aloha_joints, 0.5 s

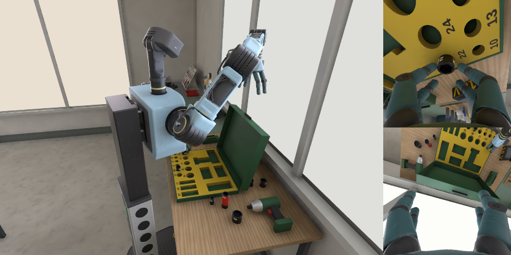R joints 143 9 -127 63 -34 97 130, 491 -74 533, 0 0 -100, 0 100 0, 112, tips 19 -66 131, 19 66 131, -19 66 131, -19 -66 131. L joints 72 66 -126 133 27 -72 41, 299 278 52, 24 22 -94, -67 74 0, 36, tips 18 26 131, 19 -26 131, -19 -25 131, -19 25 131. Torso joints 777. Base. Camera -221 -790 812, 42 79 -45, 88 -48 -1
[1.258, 1.160, -2.206, 2.325, 0.467, -1.260, 0.721, 0.32, 0.018, 0.026, 0.131, 0.019, -0.026, 0.131, -0.019, -0.025, 0.131, -0.019, 0.025, 0.131, 2.492, 0.148, -2.209, 1.093, -0.595, 1.698, 2.268, 1.00, 0.019, -0.066, 0.131, 0.019, 0.066, 0.131, -0.019, 0.066, 0.131, -0.019, -0.066, 0.131, 0.777, 0.000, 0.000, 0.000]

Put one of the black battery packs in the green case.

[1.409, 1.381, -2.146, 2.479, 0.654, -1.304, 0.416, 0.83, 0.018, 0.055, 0.131, 0.019, -0.054, 0.131, -0.019, -0.055, 0.131, -0.019, 0.055, 0.131, 2.492, 0.148, -2.209, 1.093, -0.595, 1.698, 2.268, 1.00, 0.019, -0.066, 0.131, 0.019, 0.066, 0.131, -0.019, 0.066, 0.131, -0.019, -0.066, 0.131, 0.777, 0.000, 0.000, 0.000]
